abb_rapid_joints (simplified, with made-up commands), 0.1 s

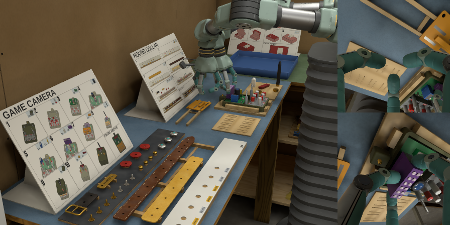R joints 88 3 -110 59 -98 97 23, 525 -7 70, -27 0 -96, -96 2 27, 36, tips 0 2 141, 34 16 146, -35 16 146. L joints 103 28 -123 86 -97 76 -1, 559 185 112, 1 0 -100, 86 -51 0, 27, tips 0 22 133, 18 -10 132, -18 -11 133. Torso joints 428. Base. Camera 70 1642 663, 37 -85 -38, -92 -40 0
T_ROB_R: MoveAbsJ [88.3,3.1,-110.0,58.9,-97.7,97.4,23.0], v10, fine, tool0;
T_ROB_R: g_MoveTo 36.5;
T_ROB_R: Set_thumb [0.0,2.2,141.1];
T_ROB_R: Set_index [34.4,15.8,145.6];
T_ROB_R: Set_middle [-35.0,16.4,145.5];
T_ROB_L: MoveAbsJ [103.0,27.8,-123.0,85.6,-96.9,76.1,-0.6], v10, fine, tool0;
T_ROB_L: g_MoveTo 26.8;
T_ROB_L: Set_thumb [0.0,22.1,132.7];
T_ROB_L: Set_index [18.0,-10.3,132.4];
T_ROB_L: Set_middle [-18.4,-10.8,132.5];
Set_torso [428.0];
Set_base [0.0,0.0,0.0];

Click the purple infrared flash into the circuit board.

T_ROB_R: MoveAbsJ [86.9,2.7,-110.4,58.1,-98.1,96.4,23.1], v60, fine, tool0;
T_ROB_R: g_MoveTo 21.3;
T_ROB_R: Set_thumb [0.0,9.5,136.1];
T_ROB_R: Set_index [3.2,7.1,134.6];
T_ROB_R: Set_middle [-4.0,7.3,134.7];
T_ROB_L: MoveAbsJ [103.0,27.7,-123.0,85.2,-96.7,76.2,-0.9], v20, fine, tool0;
T_ROB_L: g_MoveTo 27.3;
T_ROB_L: Set_thumb [0.0,22.4,133.2];
T_ROB_L: Set_index [17.8,-10.4,131.6];
T_ROB_L: Set_middle [-18.7,-10.9,132.7];
